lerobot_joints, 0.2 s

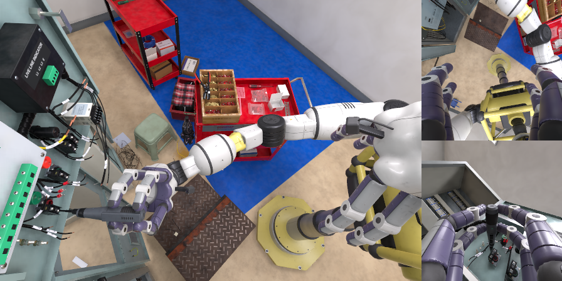R joints 77 -6 -64 38 35 57 63, 946 191 1428, 14 57 81, 9 -82 56, 23, tips 30 -24 234, 29 25 234, -29 24 234, -29 -25 234. L joints 157 14 -111 79 -27 105 -44, 462 69 1502, 0 0 -100, -25 -97 0, 202, tips 29 117 235, 29 -117 235, -29 -117 235, -29 117 235. Torso joints 612. Camera 783 249 1960, -1 -46 -89, -99 -12 7
{"right_j1.pos": 76.6, "right_j2.pos": -5.8, "right_j3.pos": -63.6, "right_j4.pos": 37.7, "right_j5.pos": 35.0, "right_j6.pos": 57.4, "right_j7.pos": 62.5, "right_grip.pos": 11, "right_thumb_x.pos": 29.7, "right_thumb_y.pos": -23.8, "right_thumb_z.pos": 233.5, "right_index_x.pos": 29.5, "right_index_y.pos": 25.0, "right_index_z.pos": 233.8, "right_middle_x.pos": -29.5, "right_middle_y.pos": 24.5, "right_middle_z.pos": 233.7, "right_ring_x.pos": -29.5, "right_ring_y.pos": -25.1, "right_ring_z.pos": 233.8, "left_j1.pos": 157.2, "left_j2.pos": 14.4, "left_j3.pos": -110.6, "left_j4.pos": 78.6, "left_j5.pos": -27.3, "left_j6.pos": 104.8, "left_j7.pos": -44.0, "left_grip.pos": 100, "left_thumb_x.pos": 29.5, "left_thumb_y.pos": 116.8, "left_thumb_z.pos": 234.6, "left_index_x.pos": 29.5, "left_index_y.pos": -116.7, "left_index_z.pos": 234.6, "left_middle_x.pos": -29.5, "left_middle_y.pos": -116.7, "left_middle_z.pos": 234.6, "left_ring_x.pos": -29.5, "left_ring_y.pos": 116.8, "left_ring_z.pos": 234.5, "t1.pos": 611.9}

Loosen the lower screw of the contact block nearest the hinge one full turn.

{"right_j1.pos": 75.2, "right_j2.pos": -10.9, "right_j3.pos": -59.5, "right_j4.pos": 32.4, "right_j5.pos": 37.4, "right_j6.pos": 62.3, "right_j7.pos": 60.2, "right_grip.pos": 4, "right_thumb_x.pos": 29.5, "right_thumb_y.pos": -2.8, "right_thumb_z.pos": 224.5, "right_index_x.pos": 30.5, "right_index_y.pos": -6.1, "right_index_z.pos": 220.8, "right_middle_x.pos": -29.5, "right_middle_y.pos": -7.2, "right_middle_z.pos": 219.0, "right_ring_x.pos": -29.5, "right_ring_y.pos": 6.4, "right_ring_z.pos": 220.8, "left_j1.pos": 157.2, "left_j2.pos": 14.4, "left_j3.pos": -110.5, "left_j4.pos": 78.7, "left_j5.pos": -27.2, "left_j6.pos": 104.6, "left_j7.pos": -43.9, "left_grip.pos": 100, "left_thumb_x.pos": 29.5, "left_thumb_y.pos": 116.8, "left_thumb_z.pos": 234.6, "left_index_x.pos": 29.5, "left_index_y.pos": -116.7, "left_index_z.pos": 234.6, "left_middle_x.pos": -29.5, "left_middle_y.pos": -116.7, "left_middle_z.pos": 234.6, "left_ring_x.pos": -29.5, "left_ring_y.pos": 116.8, "left_ring_z.pos": 234.5, "t1.pos": 612.0}
